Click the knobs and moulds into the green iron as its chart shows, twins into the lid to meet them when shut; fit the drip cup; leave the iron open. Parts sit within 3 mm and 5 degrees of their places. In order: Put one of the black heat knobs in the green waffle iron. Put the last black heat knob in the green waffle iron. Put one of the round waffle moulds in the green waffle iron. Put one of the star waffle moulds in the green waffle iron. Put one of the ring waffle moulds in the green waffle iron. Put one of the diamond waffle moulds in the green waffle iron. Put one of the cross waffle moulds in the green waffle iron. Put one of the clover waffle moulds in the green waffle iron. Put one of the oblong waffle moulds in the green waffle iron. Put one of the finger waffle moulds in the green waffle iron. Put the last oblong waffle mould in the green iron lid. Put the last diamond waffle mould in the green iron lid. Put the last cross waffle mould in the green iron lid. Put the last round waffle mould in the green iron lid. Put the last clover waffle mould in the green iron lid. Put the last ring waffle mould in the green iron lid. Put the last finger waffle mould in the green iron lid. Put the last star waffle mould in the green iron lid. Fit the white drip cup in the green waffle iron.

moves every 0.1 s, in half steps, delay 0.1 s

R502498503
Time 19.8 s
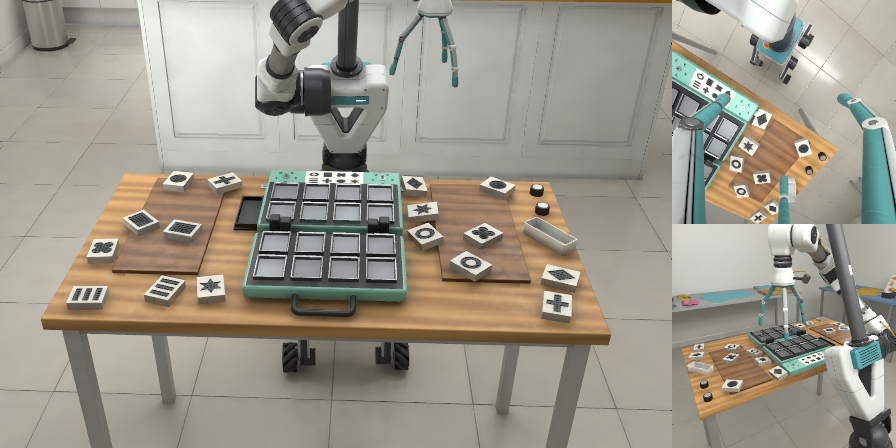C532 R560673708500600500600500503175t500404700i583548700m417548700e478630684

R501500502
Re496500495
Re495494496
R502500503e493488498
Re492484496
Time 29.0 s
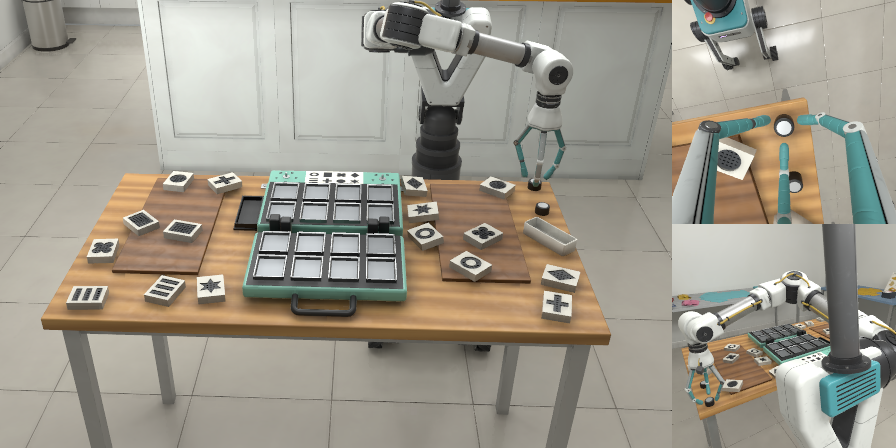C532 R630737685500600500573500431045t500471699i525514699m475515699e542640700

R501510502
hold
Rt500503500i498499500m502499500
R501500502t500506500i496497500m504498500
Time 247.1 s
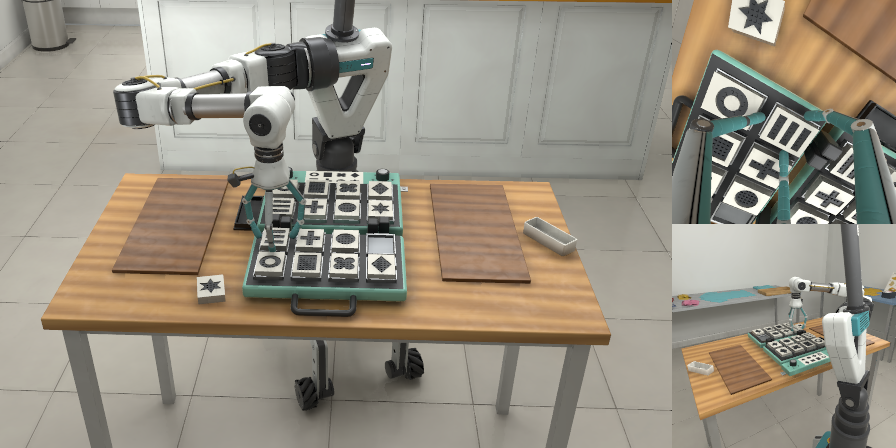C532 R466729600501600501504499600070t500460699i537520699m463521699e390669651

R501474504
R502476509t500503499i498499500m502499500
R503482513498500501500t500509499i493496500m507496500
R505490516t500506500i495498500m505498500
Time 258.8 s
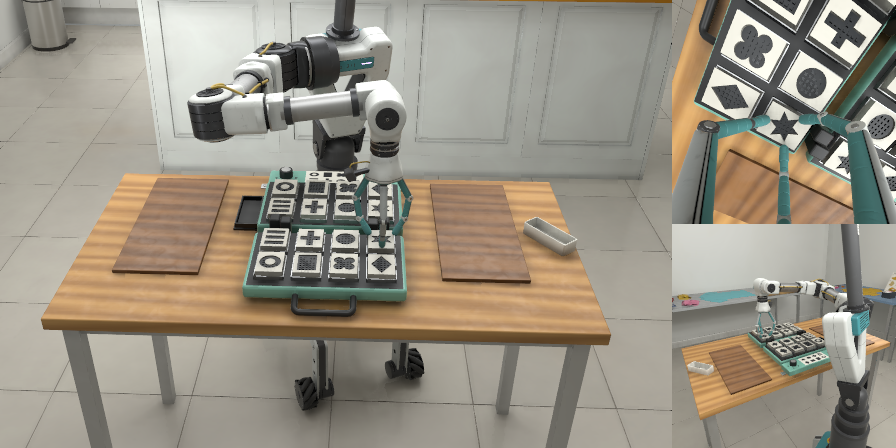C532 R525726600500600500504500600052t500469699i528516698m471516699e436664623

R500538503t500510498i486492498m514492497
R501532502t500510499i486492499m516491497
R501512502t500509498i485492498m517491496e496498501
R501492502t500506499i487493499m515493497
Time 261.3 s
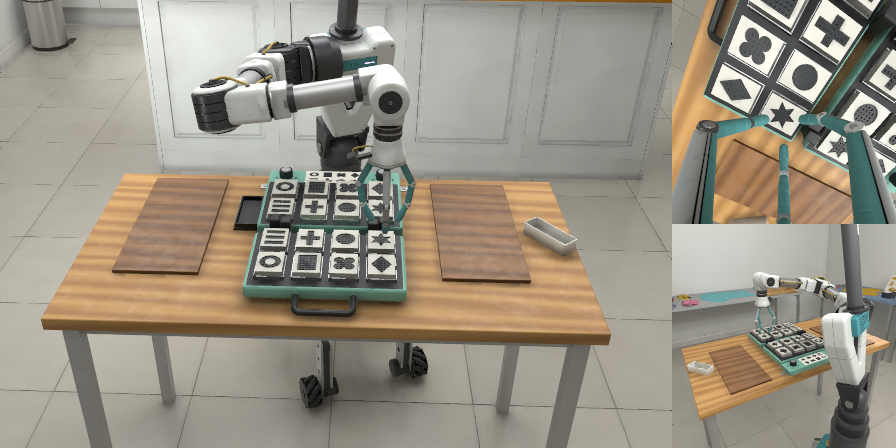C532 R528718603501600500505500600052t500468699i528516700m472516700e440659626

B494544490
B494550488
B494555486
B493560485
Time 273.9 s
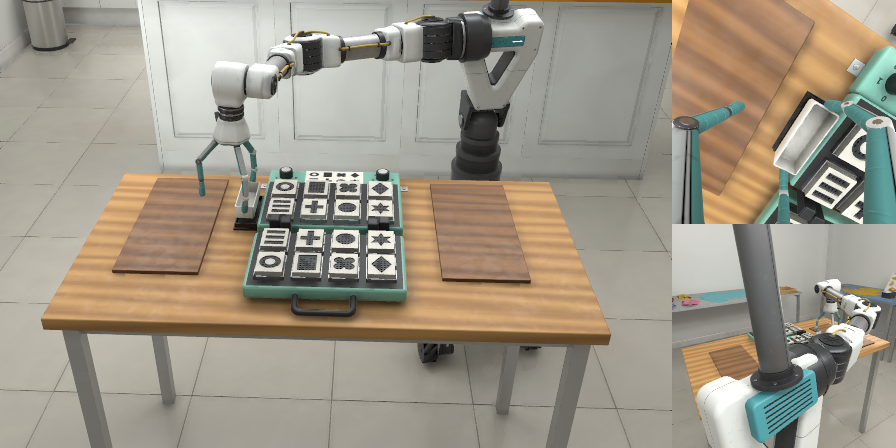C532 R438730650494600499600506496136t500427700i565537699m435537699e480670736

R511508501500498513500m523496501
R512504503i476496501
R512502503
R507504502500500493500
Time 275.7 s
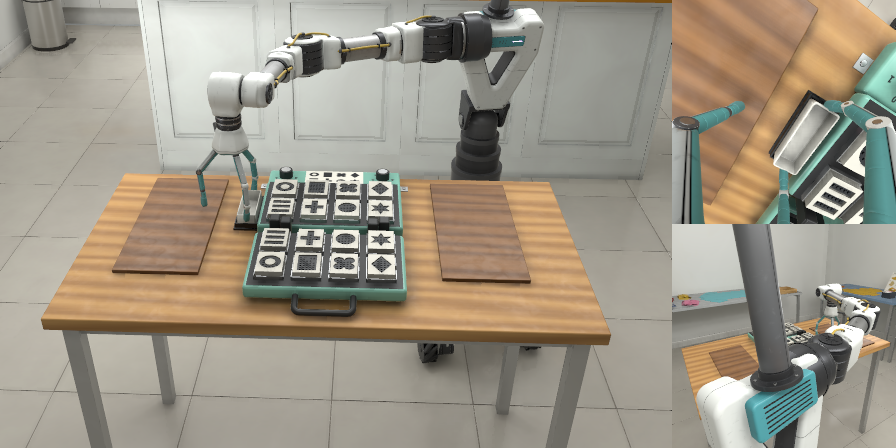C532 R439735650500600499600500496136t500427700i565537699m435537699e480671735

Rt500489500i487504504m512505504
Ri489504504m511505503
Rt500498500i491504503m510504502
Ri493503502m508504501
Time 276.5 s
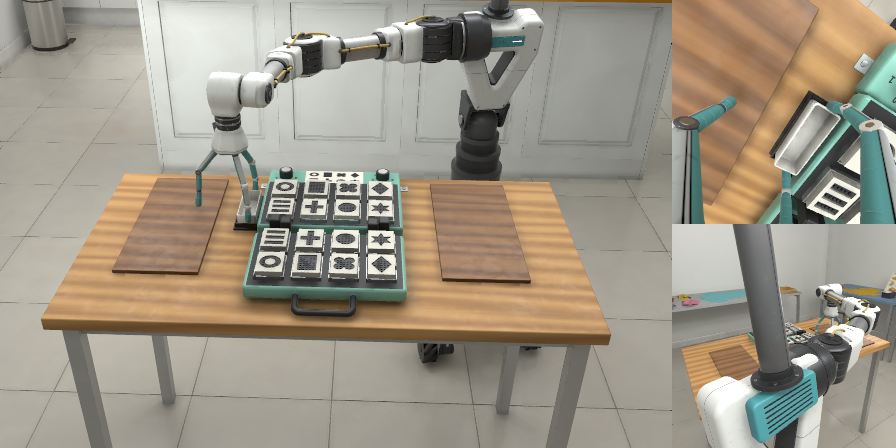C532 R438736650500600498600500496150t500413700i566543702m433543702e480671735

R504488502i501502499m500502500
R504474502i502501499m498501499
R504452502i503501499m497500499
R504432502i505500499m495499499
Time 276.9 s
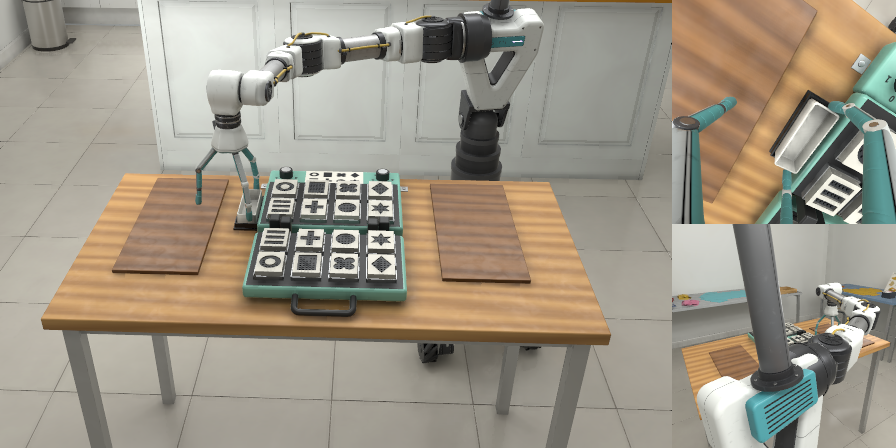C532 R438733650500600499600500496153t500413700i568544701m432545701e480670735

R504418505i506499499m494498499e513474467
R504412505503500500500e519470465
R504410505
R502412503
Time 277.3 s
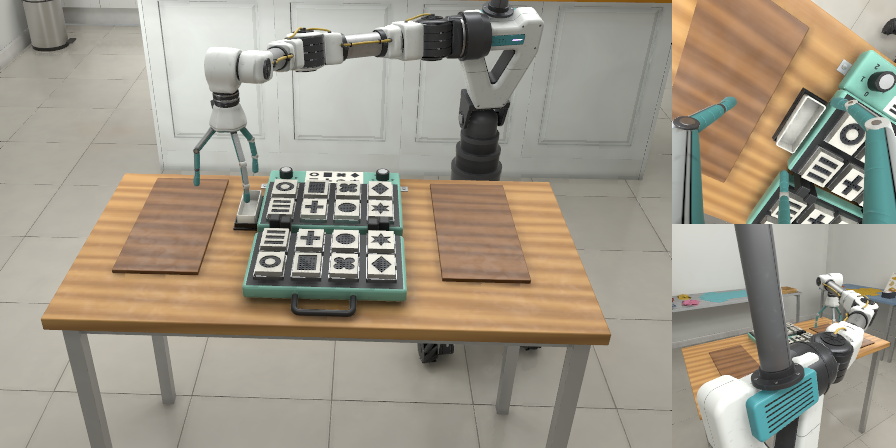C532 R438719650500600499600500496159t500413700i574543700m426543700e482667732

R504420502
R504434505
R502456506
hold
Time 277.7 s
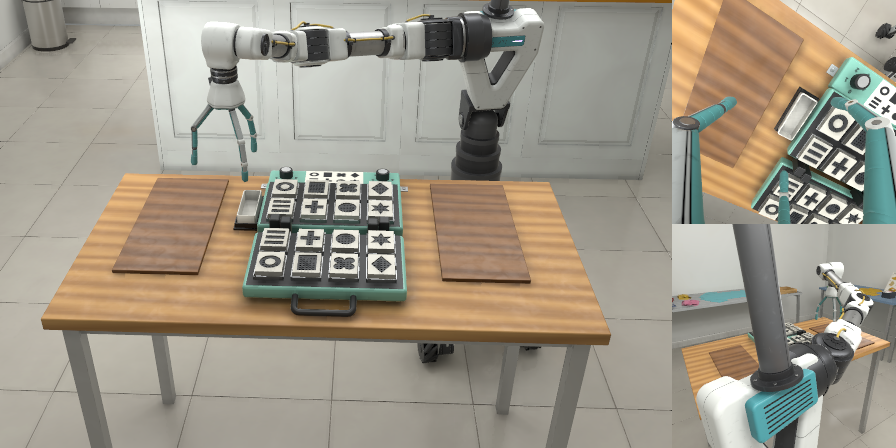C532 R438706650500600499600500496159t500413700i574543700m426543700e484662727

hold
R504496505
R505496504
hold
hold
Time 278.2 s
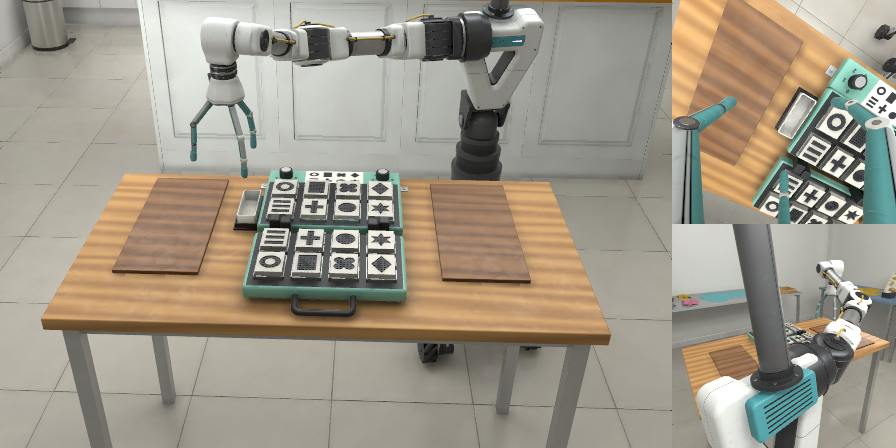C532 R438705650500600500600500496159t500413700i574543700m426543700e485661726

hold
R505498504
hold
hold
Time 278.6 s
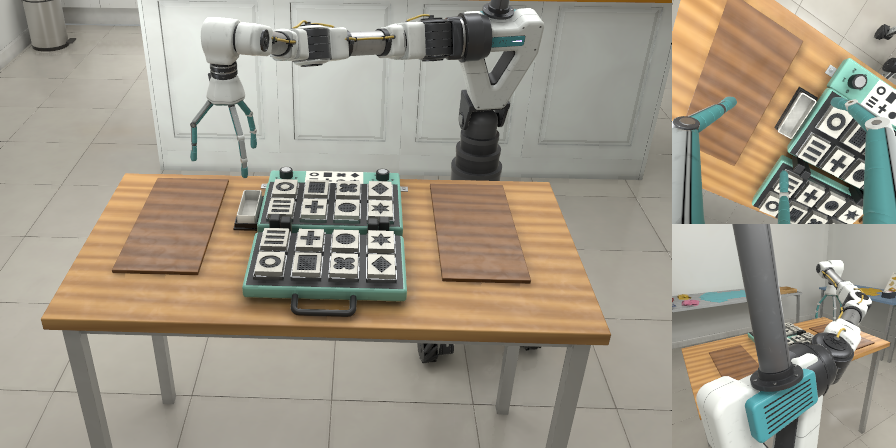C532 R438705650500600500600500496159t500413700i574543700m426543700e485661726

hold
hold
hold
hold
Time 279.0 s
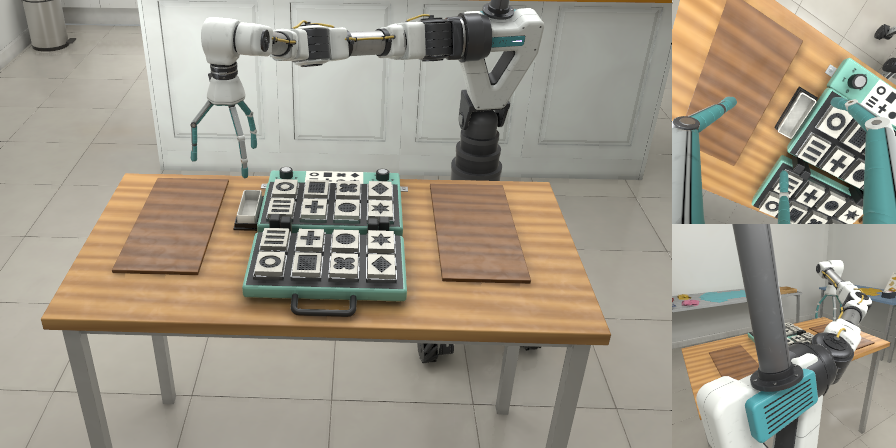C532 R438705650500600500600500496159t500413700i574543700m426543700e485661726

done
